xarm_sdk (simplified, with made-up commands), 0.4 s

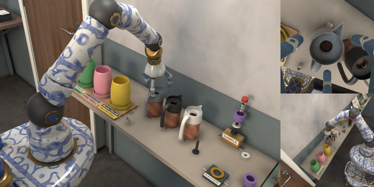R 601 -49 152, 20 -2 -98, -12 -99 0, 94, tips 0 -55 147, 47 27 147, -48 27 147. Base. Camera -305 -615 853, 67 48 -57, 61 -79 5
arm.set_servo_cartesian([601.2, -49.5, 152.0, -179.9, -11.3, -7.1])
arm.set_gripper_position(562)
arm.move_thumb(0.0, -55.3, 146.8)
arm.move_index(47.4, 27.3, 146.9)
arm.move_middle(-47.7, 27.4, 146.9)
base.move(0.0, 0.0, 0.0)

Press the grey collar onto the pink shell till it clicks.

arm.set_servo_cartesian([599.1, -50.4, 115.9, -179.7, -11.8, -7.1])
arm.set_gripper_position(473)
arm.move_thumb(0.0, -49.8, 146.8)
arm.move_index(41.3, 24.0, 146.9)
arm.move_middle(-41.5, 24.0, 146.9)
